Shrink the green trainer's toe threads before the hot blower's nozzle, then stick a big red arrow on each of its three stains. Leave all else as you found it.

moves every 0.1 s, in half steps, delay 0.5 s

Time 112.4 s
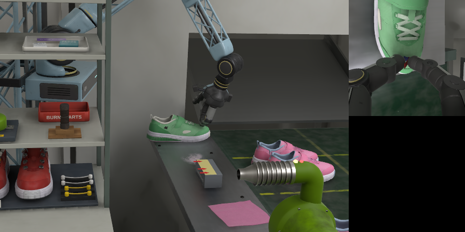C517 R540678817469591527496470595003t500485675i530614666m500511677r470621660e493525819

hold
hold
hold
Rm500498499
hold
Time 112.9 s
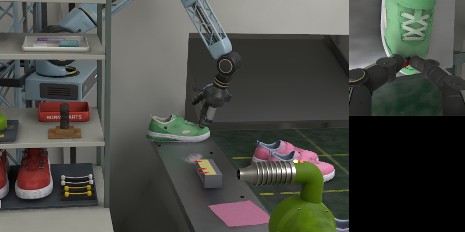C517 R540679816469593521494476597006t500485676i530623658m500514678r470623658e491526824

hold
hold
Rm500498500
hold
hold
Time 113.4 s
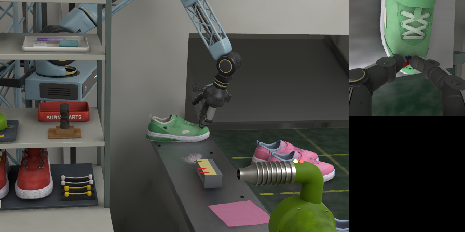C517 R540679816469593521494476597006t500485676i530623658m500514678r470624658e491526824

hold
Rm500498499
R500502497t500498500m500500499
R499504492t500496500i500501499m500503499
R499506487t500495500
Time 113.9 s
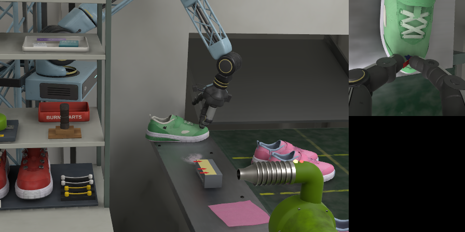C517 R540679816469593521494476597005t500485676i530623658m500513678r470624658e491526824

R501506488t500496500i500501499m500503500
R501504491t500499500i500501499m500502500r500501499
Rm500502500
R500502497
Rt500503499i500499501m500497499r500499501
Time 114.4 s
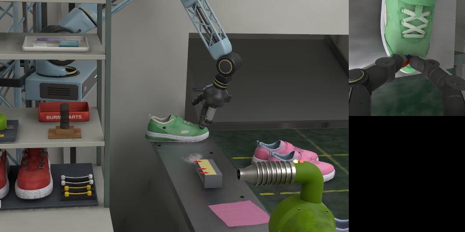C517 R540680815469593521494476597009t500482676i530623658m500515677r470624658e491526824

Rt500505498i500495505m500493498r500495504
Ri500494505r500494505
Ri500493506r500494505
Rr500493505
Ri500494504r500493505
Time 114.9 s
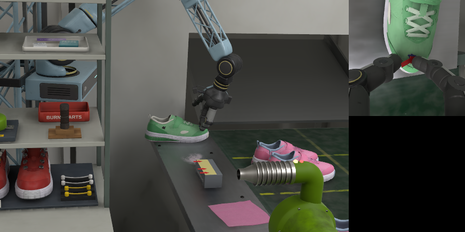C517 R540680813469593521494476597015t500480676i530624657m500518677r470625657e492527823

Ri500495504m500496499r500493505
Ri500493505m500498499r500492505
Rt500499501i500494504m500500501r500493505
Ri500498501r500497502
Rt500500501
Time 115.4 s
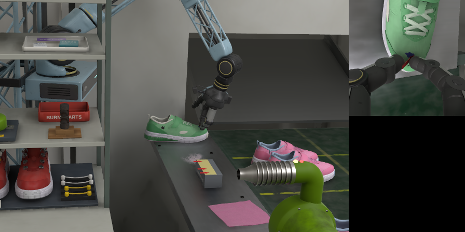C517 R540680813469593521494476597006t500484674i530617663m500514676r470616664e492527823

Rt500499500i500501499r500502498
R502498501t500498500i500503498m500502500r500505497
R500494503503502500500t500493501i500509493m500507501r500511492
R499494504507502500500t500491501i500514490m500511501r500513490
R496494502509504501500t500491501i500512490r500512491
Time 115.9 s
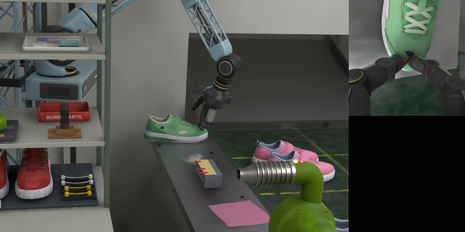C517 R540681813469593521494476597006t500484675i530609669m500513677r470608670e492527823

R494496501509504501500i500507494
R490496500509502501500t500497500
R488496496509502501500m500501500e503492472
R489496495e502492477
R489498495e501492486
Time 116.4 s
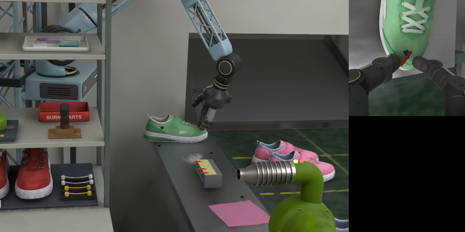C517 R540680814469592524495474596019t500478676i530620661m500520678r470619661e492526822

R490500497503500500500e498496496
Re498498499
hold
R500498500
hold
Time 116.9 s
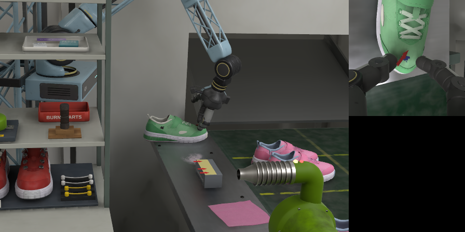C517 R537679814469590530497468595027t500473676i530624657m500524678r470625657e493525817

hold
R503494500
R507486500t500499500m500501500
R509470501t500495500m500505500
R510458503t500492500m500508500
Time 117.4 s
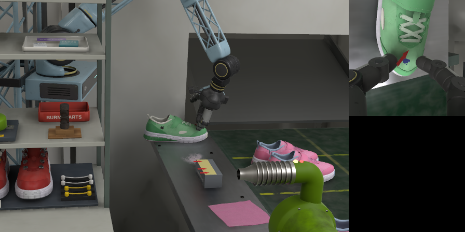C517 R536679814469590531497467594027t500473676i530624657m500524678r470625657e493524816

R505446504498500499500t500489500m500511500
R494440505495500496500t500488500m500512500
R459442512488502489500t500488500m500512500
R425450522481502482500t500488500m500512500
R404460527478504479500t500487500m500512500e379412531
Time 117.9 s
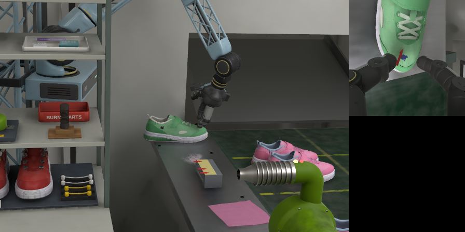C517 R538675814469590531497467594032t500471676i530624657m500526678r470625657e492523816

R407468526476504478500t500487500m500512500e380422527
R414478524478502482500t500489500m500509500e390438522
R417488526482500484500t500493500
R421496524483502485500
R422500525483502485500
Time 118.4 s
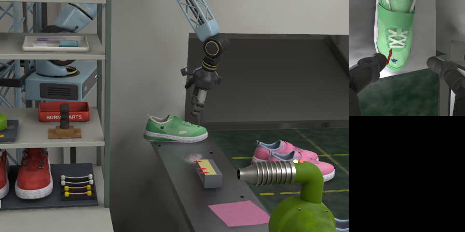C517 R528661817478595523496476597064t500456676i530624657m500543678r470625657e476509820

R432502522487502488500
R446502520489500492500
R470502511494500495500
R486500505
hold
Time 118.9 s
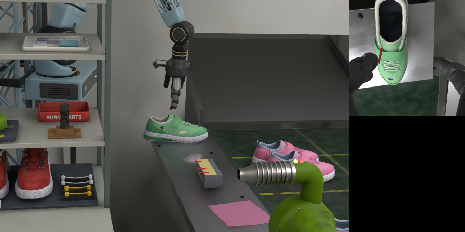C517 R507658823494600507496493600087t500444676i530624657m500554678r470625657e449494825

hold
hold
hold
R498518499
R498538499
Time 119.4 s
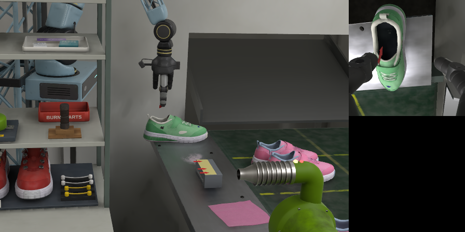C517 R498658826500600500496500600087t500444676i530624657m500554678r470625657e437490829

R498554496
R497556493
R497544483
R500530476e541512485
R502516467500500500500e530504475
R501512464
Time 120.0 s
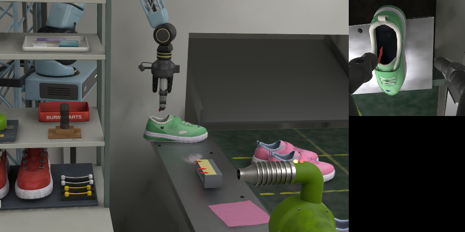C517 R498663826500600500496500600087t500444676i530624657m500554678r470625657e441492831

R501518468496500499500
R500528480493500500500
R500538490488500499500
R501540498488500499500
R499542502488500499500
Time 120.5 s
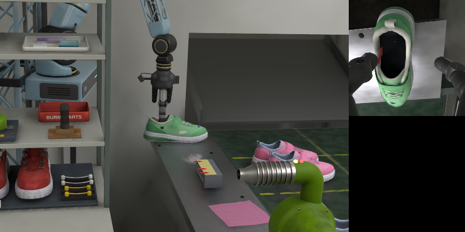C517 R498672820500600500496500600087t500444676i530624657m500554678r470625657e452497830

R499542502488500499500
R499536502491500499500
R500524500496500499500
R500512500
hold
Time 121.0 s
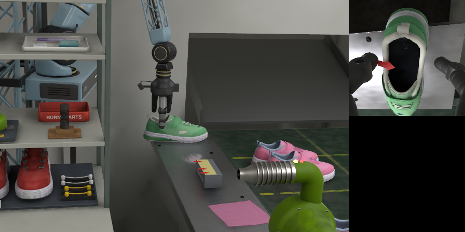C517 R498680816500600492496508600087t500443676i530624657m500554678r470625657e458503835

hold
hold
hold
Rt500502500m500497500
Rt500506500m500494500
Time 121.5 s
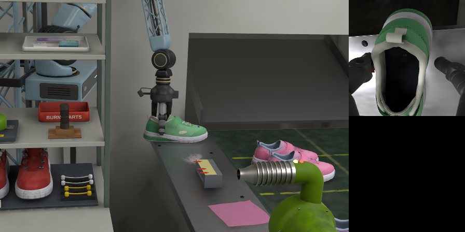C517 R498687817500599487496513599087t500443676i530624657m500554678r470625657e461510844

Rt500509500m500491500
Rt500510500m500495500
Rt500498500m500495500
Rt500501500i500500501r500499501
Rt500502499i500496504m500494499r500496503
Ri500493506m500495499r500493506
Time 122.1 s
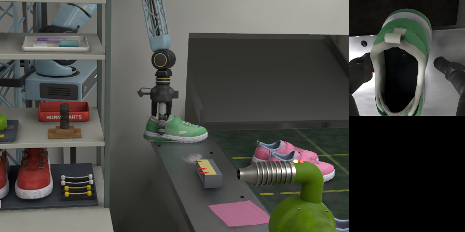C517 R498687817500599487496513599084t500445676i530624657m500552678r470625657e462510844

Rt500505499i500493506m500494499r500493506
Rt500505500i500492506r500492506
Ri500492506m500494499r500493505
Ri500492505
Ri500493505r500494504
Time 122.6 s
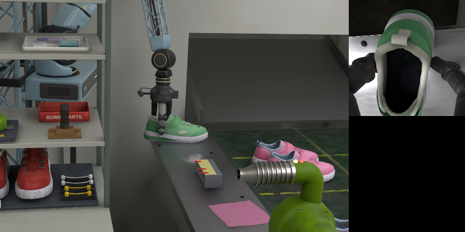C517 R498687817500599487496513599073t500449676i530624657m500545678r470624658e462510844

hold
Ri500495503m500493499r500495503
Ri500497501r500496502
R500504500
R500506500
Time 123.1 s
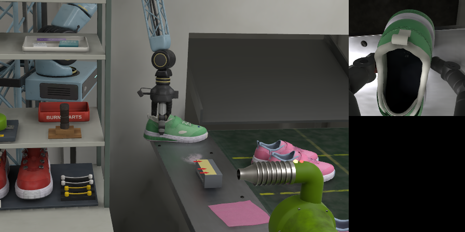C517 R498687817500599487496513599071t500451676i530612667m500545678r470613666e462510843

R501508498
R500510500
R500512500
R500514497
R500514497i500499501m500496501
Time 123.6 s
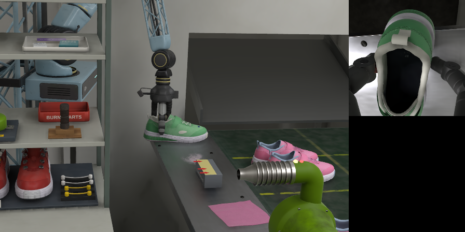C517 R498687817500599487496513599071t500451676i530605671m500545678r470606670e462510844

R500514497
hold
hold
R500504500
R500500500
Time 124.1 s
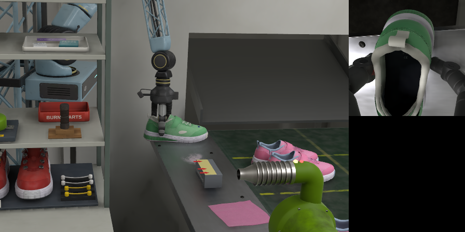C517 R498689817500599488496512599070t500450676i530606670m500543677r470606671e463511843

R507500500500498500500
R514500501500494500500e510498490
R527500500500490500500e511502491
R538500503500486500500e512506497
R542500503500484500500e510510503
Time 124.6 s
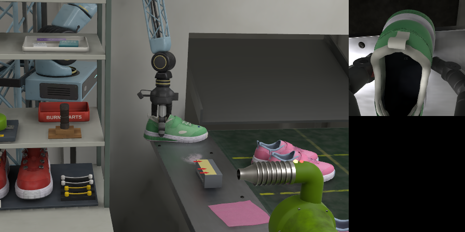C517 R498689817500599488496512599071t500450676i530605671m500545677r470606671e464511843

R542500503500484500500
R533502502500488500500
R522502501498492499500
R512500501
hold
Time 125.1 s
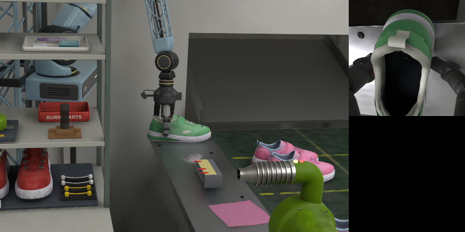C517 R502689817501599488490512599071t500450676i530605671m500544678r470606671e466511842

hold
hold
Rt500504500m500495500
Rt500501500m500498500
Rt500499500m500501500
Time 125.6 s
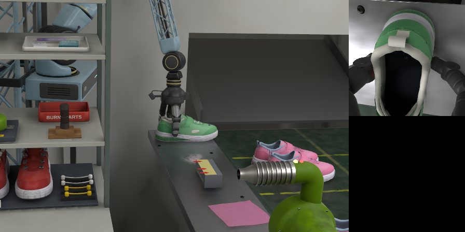C517 R509689818502599488481512597071t500450676i530605671m500544678r470606671e467513842

hold
Rt500499500m500502500
Rt500499500
Rt500497500m500504500
Rt500493500i500506496m500508500r500506496
Rt500490500i500513492m500511500r500512492
Ri500514490m500510500r500513491
Rt500496500i500513491m500506500r500511492
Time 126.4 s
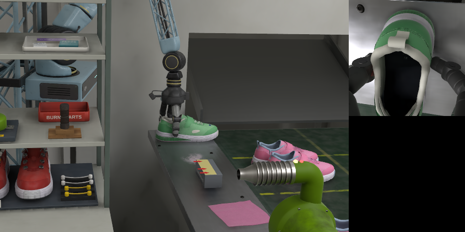C517 R510689818502599488481512597074t500449676i530605671m500546678r470606671e467513842

Rr500508493
Rr500506495
Ri500505496
R500498500i500504496
hold
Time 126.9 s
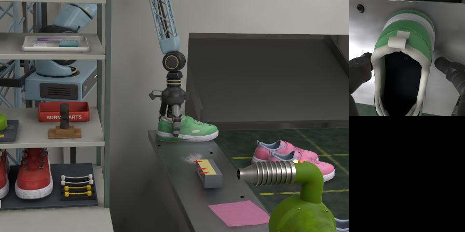C517 R510689818502599488481512597092t500441676i530617664m500556678r470615664e467513843

R500496500
R500488500
R500474500
R498450499
R498430499503500500500e439460503
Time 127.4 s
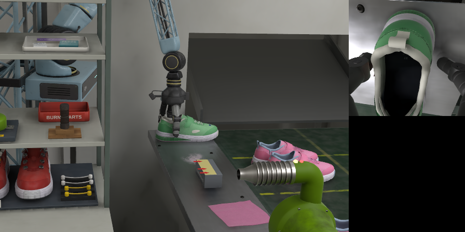C517 R510689818502599488481513597095t500440676i530623659m500558678r470624657e467513843

R500410500504500501500e428448490
R502402497508502503500t500501500m500498500e427442472
R504404481510508503500t500505500m500495500e439442448
R505414462514516501500t500508500m500491500
R507430443517524500500t500511500m500489500
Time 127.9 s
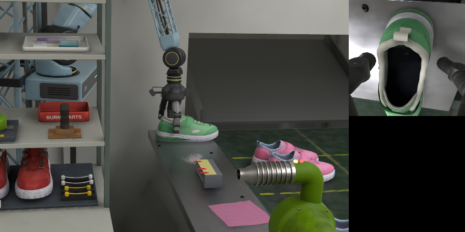C517 R510683818502599488481512597095t500440676i530624657m500558678r470624657e462510843

R509446430519530501500m500488500
R511458424520532500500t500508500m500488500
R512466422520532500500t500508500m500488500
R513474421521532498500t500510500m500488500
R516484420521532498500t500512500m500488500
